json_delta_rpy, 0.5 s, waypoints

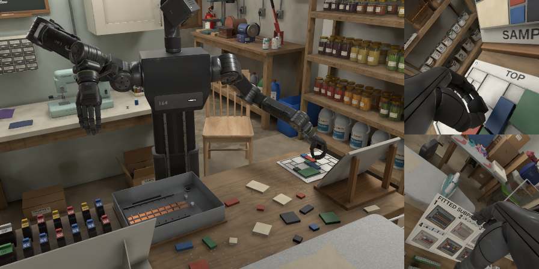R 490 -287 461, 0 0 -100, 100 0 0, 81, tips 13 -10 103, 18 89 104, 3 90 105, -11 90 102, -24 88 86. L 150 623 60, 0 0 -100, -15 -99 0, 22, tips 13 -22 104, 20 -57 105, 5 -57 105, -9 -36 47, -18 -35 42. Base. Camera 1478 -191 837, -90 19 -41, 22 98 -3

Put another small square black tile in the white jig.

{"right": {"position": {"x": 0.0, "y": 0.0, "z": -0.1}, "rotation": {"roll": 0.0, "pitch": 0.1, "yaw": 0.0}}, "left": {"position": {"x": -52.2, "y": 84.4, "z": -14.0}, "rotation": {"roll": 0.3, "pitch": 0.1, "yaw": 20.5}, "grip": 0.09, "thumb": {"thumb_x": 1.2, "thumb_y": -12.9, "thumb_z": -3.1}, "index": {"index_x": -0.7, "index_y": 6.1, "index_z": -0.9}, "middle": {"middle_x": -0.6, "middle_y": 6.9, "middle_z": -2.7}, "ring": {"ring_x": -0.3, "ring_y": 0.7, "ring_z": -0.1}, "little": {"little_x": 0.3, "little_y": 0.0, "little_z": -0.1}}}
